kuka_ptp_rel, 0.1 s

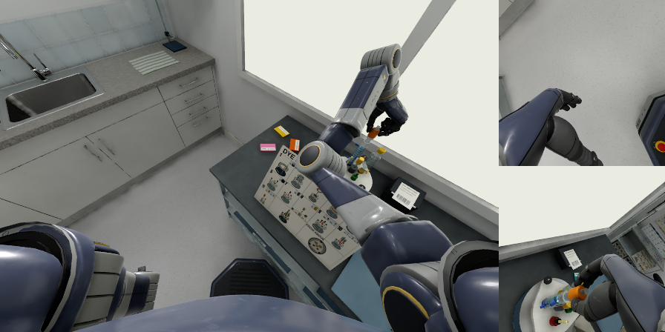R joints -7 70 40 58 -78 -103 62, 558 -418 1156, -2 3 -100, -26 -97 -2, 18, tips 15 29 124, 24 61 125, 6 62 125, -10 42 56, -22 42 51. L joints 96 17 0 22 -6 -34 -33, 29 467 594, -38 -44 -81, -38 -72 57, 96, tips 15 12 123, 21 -106 124, 4 -106 125, -13 -107 122, -28 -104 102. Torso joints 721. Base. Camera 105 3 1571, 57 2 -82, 4 -100 0

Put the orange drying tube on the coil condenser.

R: PTP_REL {A1 -0.09, A2 -0.45, A3 0.13, A4 -0.04, A5 0.22, A6 0.29, A7 0.40}
R: GRIP(3.3)
